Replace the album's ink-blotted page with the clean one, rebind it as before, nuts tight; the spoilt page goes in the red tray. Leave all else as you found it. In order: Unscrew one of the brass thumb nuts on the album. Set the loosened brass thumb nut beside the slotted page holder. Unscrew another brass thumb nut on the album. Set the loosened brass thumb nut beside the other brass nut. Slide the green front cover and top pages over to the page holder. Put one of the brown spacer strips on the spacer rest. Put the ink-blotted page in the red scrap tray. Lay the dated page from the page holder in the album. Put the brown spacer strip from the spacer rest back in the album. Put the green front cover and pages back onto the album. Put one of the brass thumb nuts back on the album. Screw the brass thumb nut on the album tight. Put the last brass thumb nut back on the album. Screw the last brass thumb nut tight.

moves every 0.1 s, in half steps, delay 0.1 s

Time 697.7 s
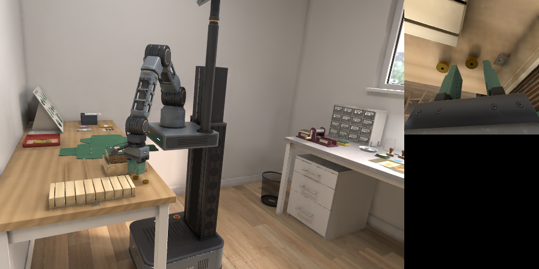C513 R437608507500600500419500558039e447487553

hold
hold
R498516499
R500532497
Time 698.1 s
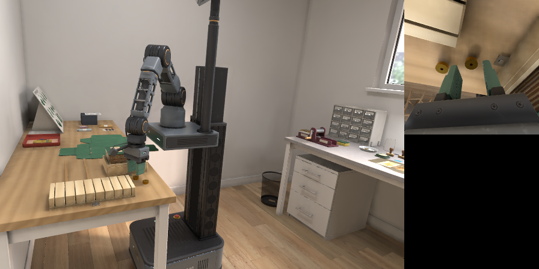C513 R437608507500600500419500558039e447488553

R500536497
R500528500500500500461
R500516503
R500508500
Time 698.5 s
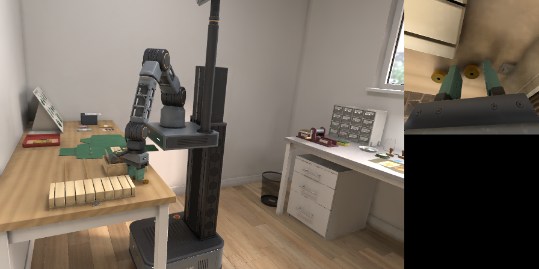C513 R437615507500600501419500558039e446492550

hold
hold
hold
hold
